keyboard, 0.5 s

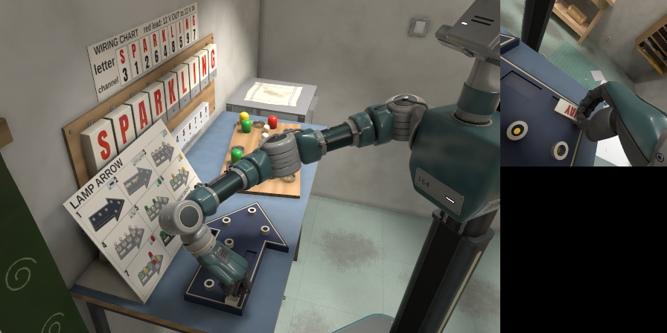R -24 706 557, 0 100 -1, 95 0 -30, 0, tips 17 45 119, 22 58 123, 6 59 122, -10 43 56, -22 41 51. Base. Camera 758, 2 55 83, 100 -3 0

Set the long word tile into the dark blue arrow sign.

> z10 thumb -3 -16 7 index 1 6 3 middle 0 5 3 ring 0 -3 10 little 1 -2 8
